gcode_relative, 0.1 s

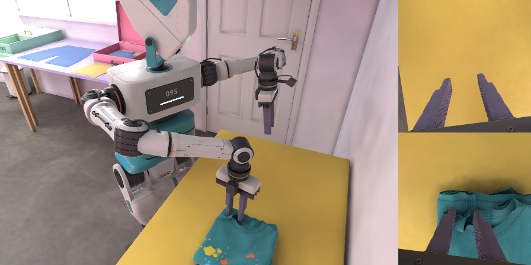R 517 -11 76, 0 0 -100, 96 29 0, 31. L 374 294 222, 12 8 -99, 50 -87 -1, 46. Base. Camera 967 -491 811, -67 50 -54, 61 80 -1

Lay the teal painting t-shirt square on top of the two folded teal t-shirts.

T1 G91 G1 X-0.1 Y-0.1 Z0.0 A0.4 B-0.3 C0.0 S22.1
